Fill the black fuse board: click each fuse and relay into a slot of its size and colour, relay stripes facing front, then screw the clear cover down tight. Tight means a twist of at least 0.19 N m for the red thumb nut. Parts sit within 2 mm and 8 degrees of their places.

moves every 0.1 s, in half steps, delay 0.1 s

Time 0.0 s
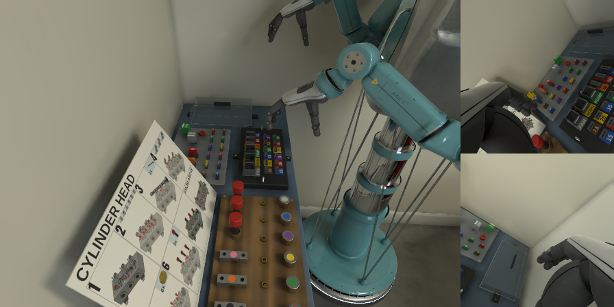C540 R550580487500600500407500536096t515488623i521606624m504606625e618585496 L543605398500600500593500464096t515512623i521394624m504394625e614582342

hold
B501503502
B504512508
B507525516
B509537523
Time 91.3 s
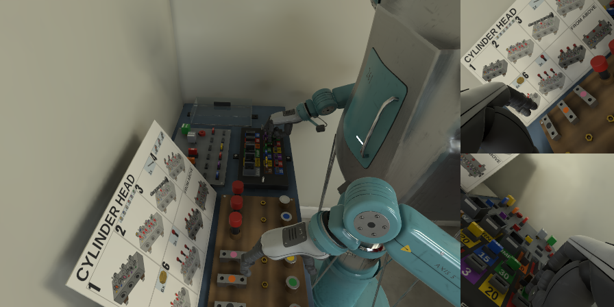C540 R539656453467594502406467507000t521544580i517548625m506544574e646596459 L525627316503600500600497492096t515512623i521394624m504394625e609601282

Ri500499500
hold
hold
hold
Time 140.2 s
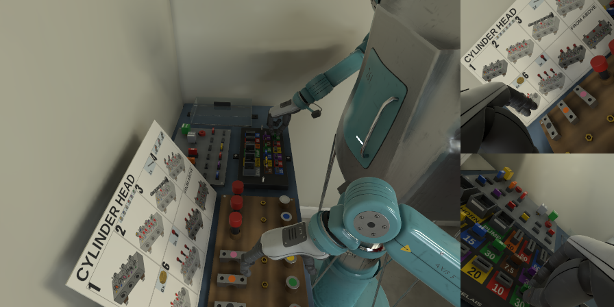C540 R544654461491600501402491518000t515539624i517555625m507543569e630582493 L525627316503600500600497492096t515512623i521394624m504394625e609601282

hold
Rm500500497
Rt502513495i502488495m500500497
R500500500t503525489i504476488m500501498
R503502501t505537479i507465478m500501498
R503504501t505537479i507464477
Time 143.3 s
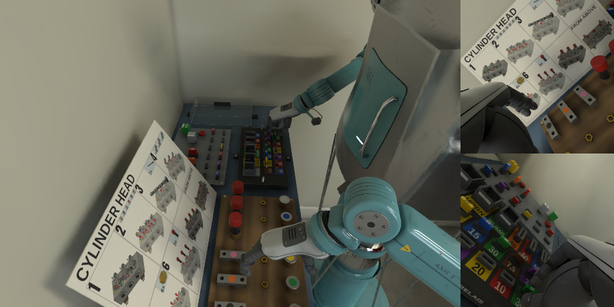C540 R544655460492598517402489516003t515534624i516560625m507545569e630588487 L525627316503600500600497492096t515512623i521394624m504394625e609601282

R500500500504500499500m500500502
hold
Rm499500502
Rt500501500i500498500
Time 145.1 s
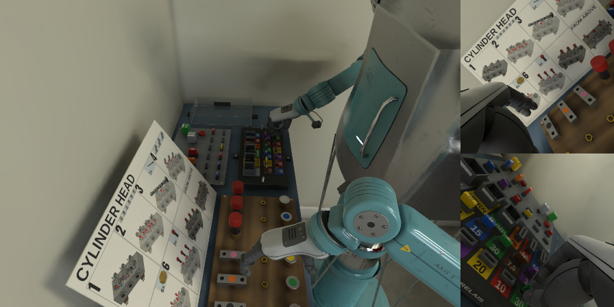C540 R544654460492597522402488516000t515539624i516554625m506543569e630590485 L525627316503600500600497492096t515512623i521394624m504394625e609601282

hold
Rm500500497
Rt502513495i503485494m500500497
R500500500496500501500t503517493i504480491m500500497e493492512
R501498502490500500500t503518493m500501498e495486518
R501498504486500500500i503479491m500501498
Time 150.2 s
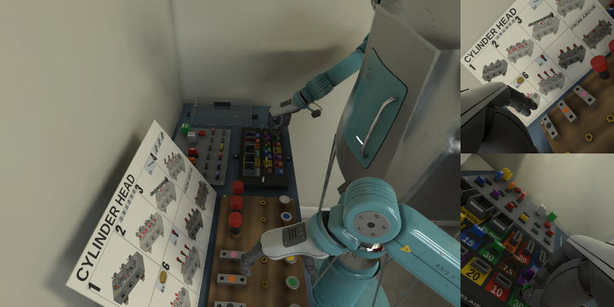C540 R544654461490600502402490518000t516539623i517553625m506545563e630583492 L525627316503600500600497492096t515512623i521394624m504394625e609601282

R504516502i508463476m500500499
R504518502t506535480
R507522503
R507526503
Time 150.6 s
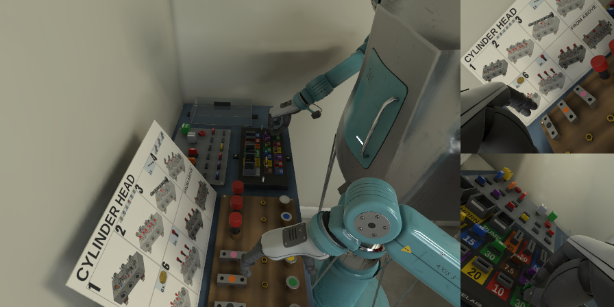C540 R544655461490599502402489518000t515541623i516553625m506545563e631583492 L525627316503600500600497492096t515512623i521394624m504394625e609601282

R508528504
R508526504
hold
hold
R504508502t502518492i504479490
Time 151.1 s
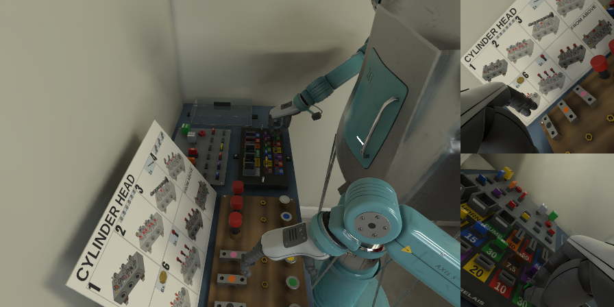C540 R544656461489599502402489518000t515541622i516554626m506545563e631584491 L525627316503600500600497492096t515512623i521394624m504394625e609601282

R500498500t500499500i500499500
R500496500i500501500
R500494500t500499500i500501500e494494509
R500484500t500499499i500501499
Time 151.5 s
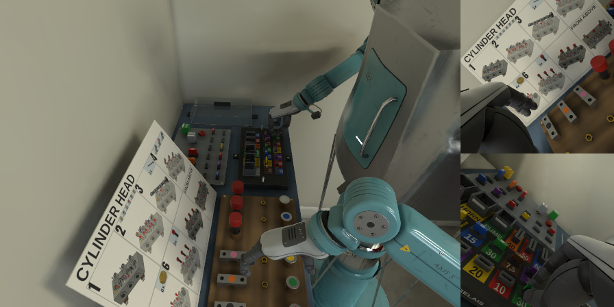C540 R544655461491600502402491518000t515539623i516557626m506545563e631583492 L525627316503600500600497492096t515512623i521394624m504394625e608602282

R496470501t500498499i500502499
R488456503t500497499i499503499
R473448506t500497501i499505500m500500502
R440462512t500497502m500499506
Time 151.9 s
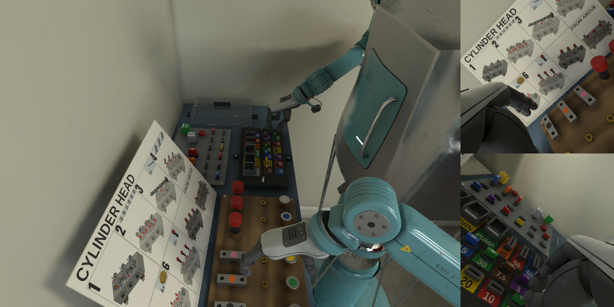C540 R541646461491600502402490518001t515536622i516559625m506545563e628580496 L525627316503600500600497492096t515512623i521394624m504394625e608602281

R409484519i500502500m500499504
R395496521t500498501m500499507
R394498519m500501504
R395500521m500501504
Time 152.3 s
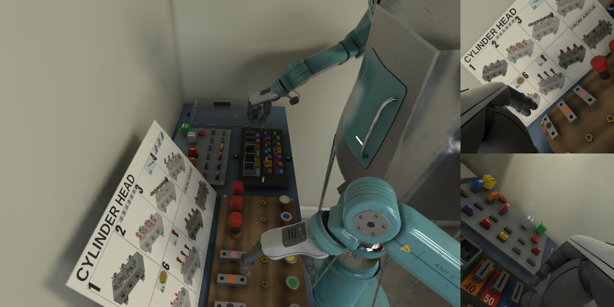C540 R523644465491600502402491518003t515534624i516561625m507544569e616584497 L525627316503600500600497492096t515512623i521394624m504394625e608602281

R395500521m500500502e417520489
R395498521498498501500m500500502
R395500521
R402516519m500500502
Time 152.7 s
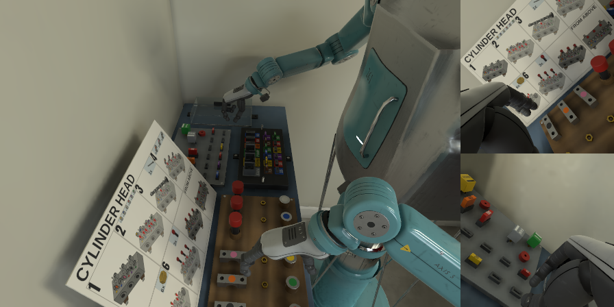C540 R501644470491600501402491518004t515533624i516561625m507544572e598589494 L525627316503600500600497492096t515512623i521394624m504394625e609601282

R414532516
R449548511m500499501
R482558505
R500550500
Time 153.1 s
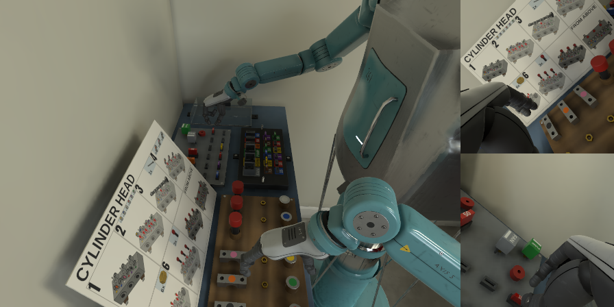C540 R486654472491600501402491518004t515533624i516561625m507544574e583594486 L525627316503600500600497492096t515512623i521394624m504394625e609601282

R502532499
R502514499
hold
hold
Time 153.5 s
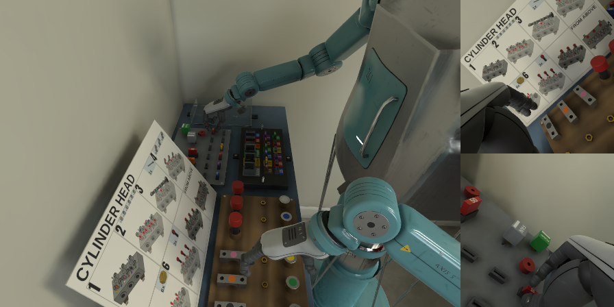C540 R486658472491600501402491518004t515533624i516561625m507544574e583595484 L525627316503600500600497492096t515512623i521394624m504394625e609601282

R501500502t501502500i500499500
Rt500504500i500497500
R501502502i500497500
Rt500504500i500496500
Rt500503500i500496500
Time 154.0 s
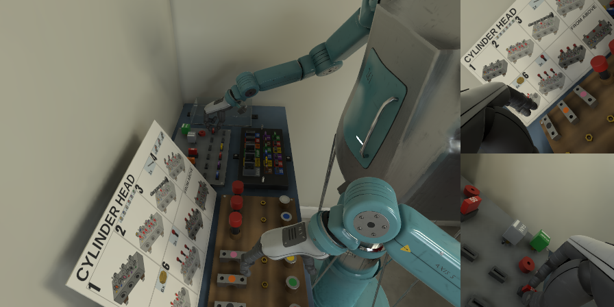C540 R486658472491600501402491518000t515537624i516558625m507544574e583595484 L525627316503600500600497492096t515512623i521394624m504394625e609601282

Rt500503500i500496500
Rt500503500i500496500
Rt500502499i500497499
Rt501506498i501494498m500500497
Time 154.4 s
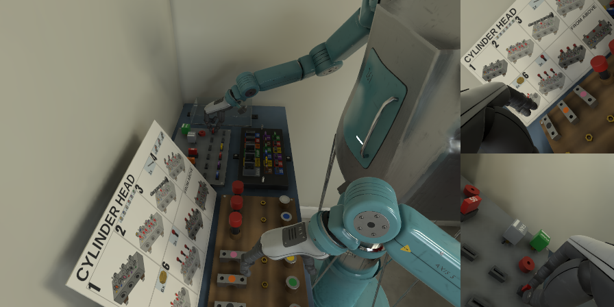C540 R486658473491600501402491518000t515538624i516556626m507544574e584595484 L525627316503600500600497492096t515512623i521394624m504394625e609601282

Rt501508497i501492497
Rm500500497
Rt501509497i501492497m500500497
Rm500500497
Rm500500497
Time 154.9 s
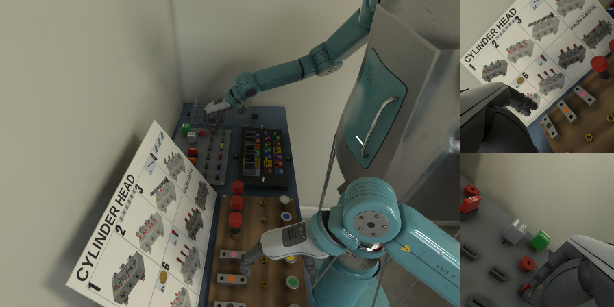C540 R486658473491600501402491518000t515539624i516555625m507544569e584595484 L525627316503600500600497492096t515512623i521394624m504394625e609601282

Rm500500497
hold
Rm500500497
hold
R500498500m500500497
R500496500
R500492500
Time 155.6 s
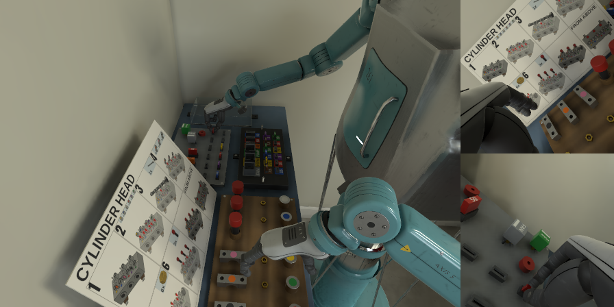C540 R486658472491600501402491518000t515539624i516555625m507544564e584595485 L525627316503600500600497492096t515512623i521394624m504394625e609601282

R500488500m500501499
R500486500
hold
R500496500
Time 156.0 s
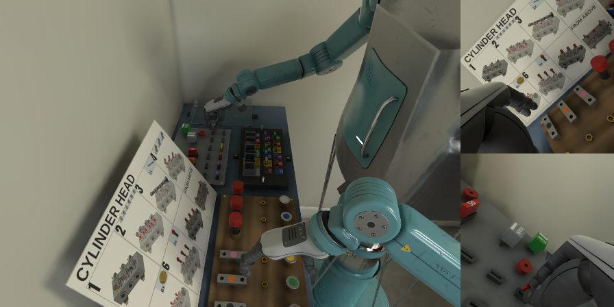C540 R486655473491600501402491518000t515539624i516555625m507545563e584594485 L525627316503600500600497492096t515512623i521394624m504394625e609601282

hold
hold
R500484500
R503466498
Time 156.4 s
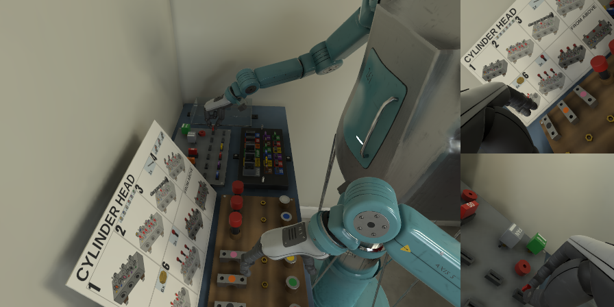C540 R486655473491600501402491518000t515539624i516555625m507545563e584594486 L525627316503600500600497492096t515512623i521394624m504394625e609601282

R520454494
R540454487
R562470477
R581488469
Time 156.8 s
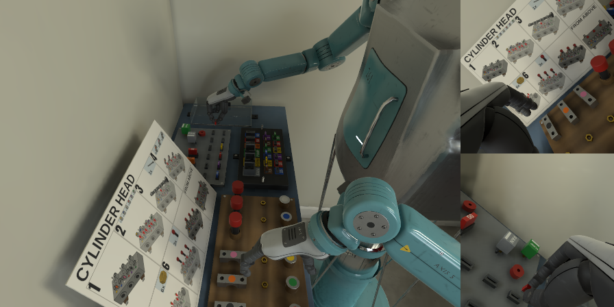C540 R490647471491600501402490518000t515539624i516555625m507545563e588592489 L525627316503600500600497492096t515512623i521394624m504394625e609601282

R591498467e568490519
R591500467e566488515
R591502467e566488511
R589502468e567488505
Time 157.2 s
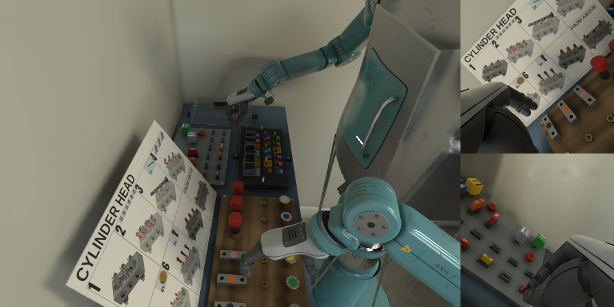C540 R511645463490600501402490518000t515539624i516555625m507545563e606590494 L525627316503600500600497492096t515512623i521394624m504394625e609601282

R589500468e564486502
R591500467e565486499
R591502467e565484496
R585508468e564486490
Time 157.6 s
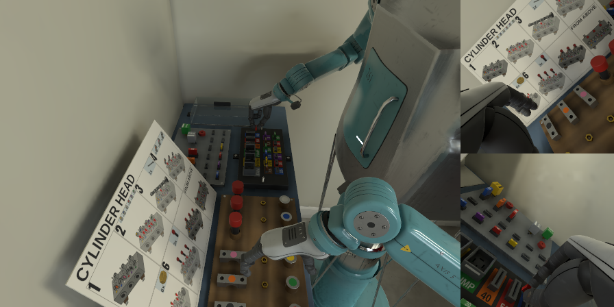C540 R528645457490600501402490518000t515539624i516555625m507545563e616587494 L525627316503600500600497492096t515512623i521394624m504394625e609601282

R565522478e550494485
R541536486e534504482
R519534492e516508484
R505524497e505508489
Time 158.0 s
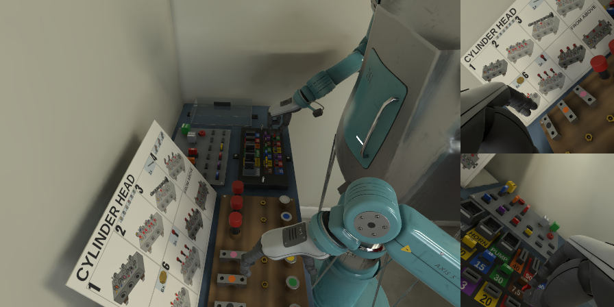C540 R542649452490600501402490518000t515539624i516555625m507545563e628586491 L525627316503600500600497492096t515512623i521394624m504394625e609601282

R500512500e499504496
Re499502498
hold
R500500500
Rt502510497i502490497
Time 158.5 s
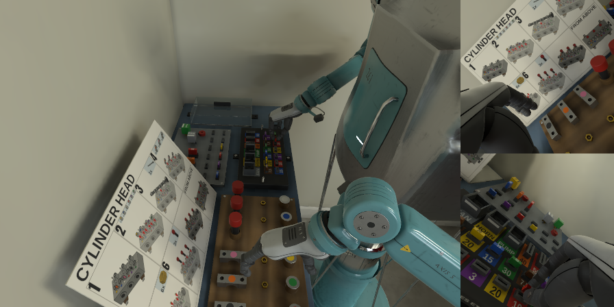C540 R543652452491600501402491518000t515539624i516555625m507545563e628587490 L525627316503600500600497492096t515512623i521394624m504394625e609601282

R500504500t502513496i502487495
R501506502502502499500
R501508502t502514495i502486494
R501510502
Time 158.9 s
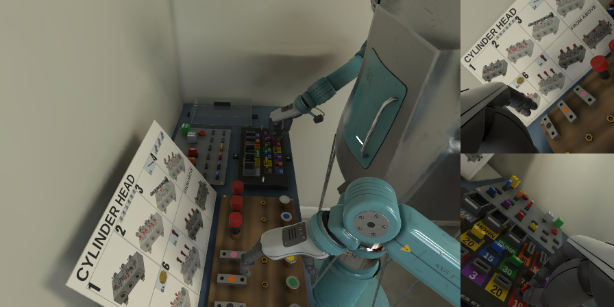C540 R543653452491600502402491518000t515540624i516554625m507545563e628588489 L525627316503600500600497492096t515512623i521394624m504394625e609601282

hold
hold
R502504499500500500500
hold
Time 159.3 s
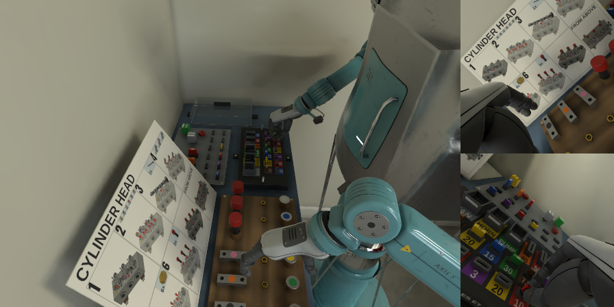C540 R543654452491600502402491518000t515540624i516554625m507545563e628588489 L525627316503600500600497492096t515512623i521394624m504394625e609601282

hold
R501506502t503517493i503483493
R501510502t505529486i506472485m500500501
R503512501t506536479i508464478
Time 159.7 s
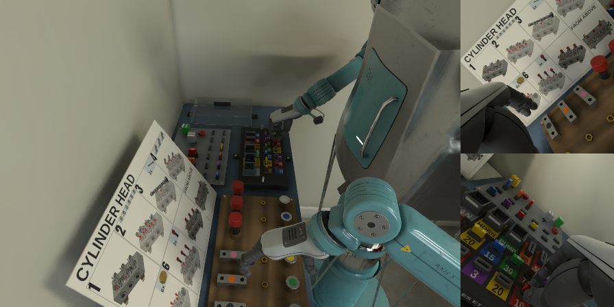C540 R543654452491600502402490518000t515541624i516554625m507545563e629588488 L525627316503600500600497492096t515512623i521394624m504394625e609601282

R504516502t506536479i508464477
R504518502m500500499
R506522501t506535480
R506522501
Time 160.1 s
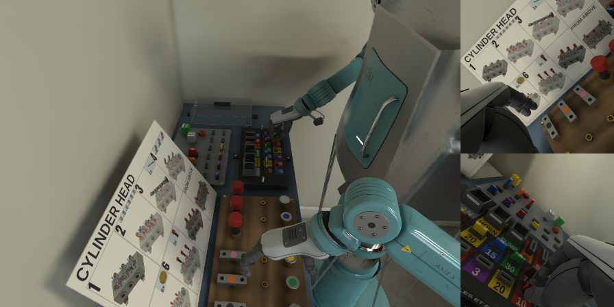C540 R543655452490599502402490518000t515542623i516555625m507545563e629588488 L525627316503600500600497492096t515512623i521394624m504394625e609601282

R507524503
R507524503
R507522503501500497500
hold
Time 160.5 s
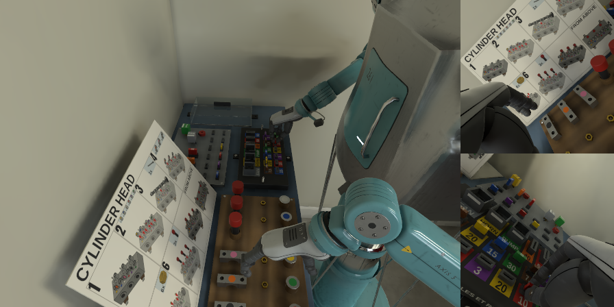C540 R543656452489599502402489518000t514542623i516555625m507545563e630588487 L525627316503600500600497492096t515512623i521394624m504394625e609601282

hold
R503510501t503519492i504480491
R500500500t500499500i500499500
R500496500i500501500
R500494500t500499500i500501500
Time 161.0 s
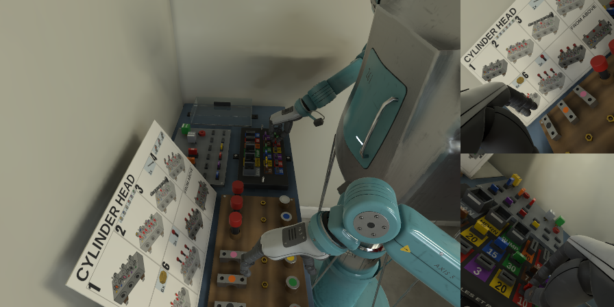C540 R543655452491600502402490518000t514540623i516557626m507545563e629588488 L525627316503600500600497492096t515512623i521394624m504394625e609602282

R500486500t500499499i500501499e493492512
R496474501t500498499i500502499
R479466498t501497499i500503499
R459464497t501496500i500502500m500500502
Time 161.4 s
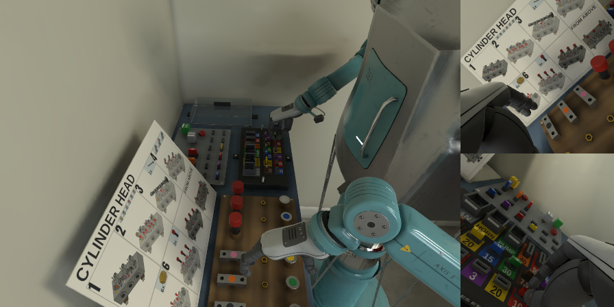C540 R543651452491600502402490518000t514539623i516558625m507545563e628587489 L525627316503600500600497492096t515512623i521394624m504394625e608602281

R431476494t501496501m500497504
R409490492t500497502i499501501m500500505
R399498491t500498501m500500504
R399498491t500499501m499502505
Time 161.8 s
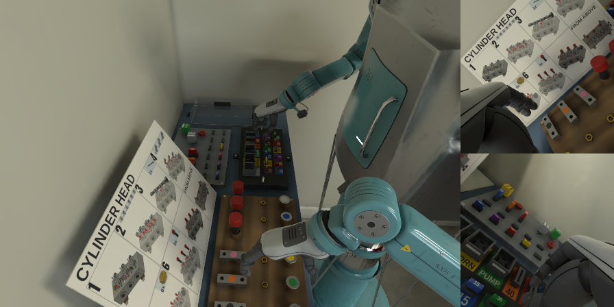C540 R524647450491600502402491518003t515534624i515561626m507544567e613595487 L525627316503600500600497492096t515512623i521394624m504394625e608602281

R402500492m499500506e415526476
R402502492
R402508492t500499500m500499503
R409516492
